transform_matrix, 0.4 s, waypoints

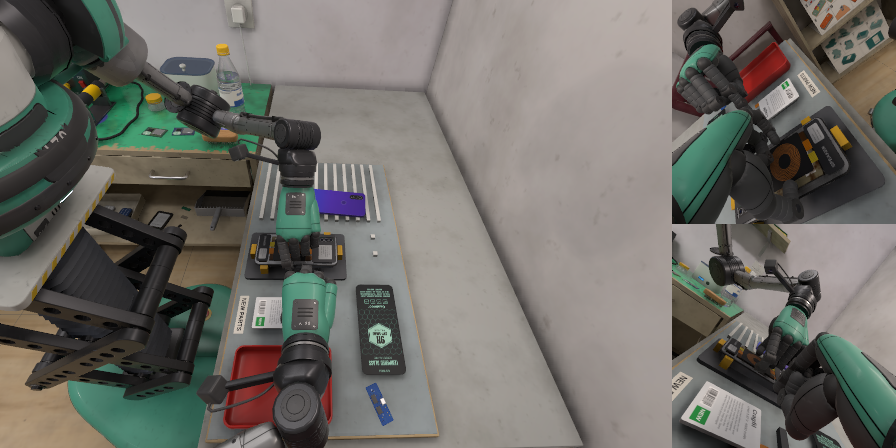R 432 -73 71, -1 64 -77, 1 77 64, 0, tips 21 44 81, 17 47 124, 6 44 74, -10 40 66, -22 38 60. L 408 26 39, 0 1 -100, -2 100 1, 31, tips 16 -16 107, 16 -79 108, 7 -44 74, -10 -40 66, -21 -39 60. Base. Camera 457 -335 538, 6 65 -75, 100 -2 6
right matrix: -1.000 0.008 -0.008 0.432 0.001 0.772 0.635 -0.073 0.012 0.635 -0.772 0.071; gripper: 0.000; thumb: 0.021 0.044 0.081; index: 0.017 0.047 0.124; middle: 0.006 0.044 0.074; ring: -0.010 0.040 0.066; little: -0.022 0.038 0.060
left matrix: -1.000 -0.016 -0.002 0.408 -0.016 1.000 0.008 0.026 0.002 0.008 -1.000 0.039; gripper: 0.031; thumb: 0.016 -0.016 0.107; index: 0.016 -0.079 0.108; middle: 0.007 -0.044 0.074; ring: -0.010 -0.040 0.066; little: -0.021 -0.039 0.060
base: 0.000 0.000 0.000

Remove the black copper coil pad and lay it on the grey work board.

right matrix: -1.000 0.009 -0.009 0.432 0.001 0.772 0.635 -0.073 0.012 0.635 -0.772 0.071; index: 0.017 0.047 0.125; little: -0.022 0.038 0.059
left matrix: -1.000 -0.016 -0.002 0.408 -0.016 1.000 0.007 0.026 0.002 0.007 -1.000 0.038; gripper: 0.014; thumb: 0.016 -0.022 0.106; index: 0.017 -0.072 0.106; middle: 0.007 -0.044 0.071; ring: -0.010 -0.040 0.063; little: -0.021 -0.039 0.057
